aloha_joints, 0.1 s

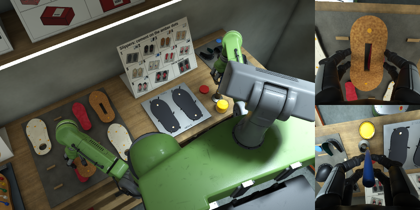R joints 12 -5 82 38 63 -150 -44, 525 -287 165, 1 1 -100, -8 100 1, 9, tips 18 -11 146, 18 14 146, -18 6 145, -18 -4 145. L joints 38 -22 71 60 126 140 9, 386 441 72, 0 1 -100, -20 98 1, 74, tips 18 46 147, 18 -44 147, -18 -49 147, -18 48 146. Torso joints 750. Base. Camera -146 271 1192, 51 -18 -84, -33 -94 0
[0.670, -0.387, 1.243, 1.051, 2.198, 2.436, 0.159, 0.58, 0.018, 0.046, 0.147, 0.018, -0.044, 0.147, -0.018, -0.049, 0.147, -0.018, 0.048, 0.146, 0.208, -0.095, 1.431, 0.658, 1.102, -2.624, -0.769, 0.07, 0.018, -0.011, 0.146, 0.018, 0.014, 0.146, -0.018, 0.006, 0.145, -0.018, -0.004, 0.145, 0.750, 0.000, 0.000, 0.000]

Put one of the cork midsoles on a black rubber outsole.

[0.534, -0.468, 1.270, 1.128, 2.159, 2.496, 0.252, 0.46, 0.018, 0.028, 0.145, 0.018, -0.018, 0.143, -0.018, -0.024, 0.145, -0.018, 0.020, 0.143, 0.320, -0.153, 1.503, 0.659, 1.131, -2.674, -0.809, 0.00, 0.018, 0.005, 0.138, 0.018, -0.010, 0.135, -0.018, -0.015, 0.133, -0.018, 0.018, 0.132, 0.750, 0.000, 0.000, 0.000]
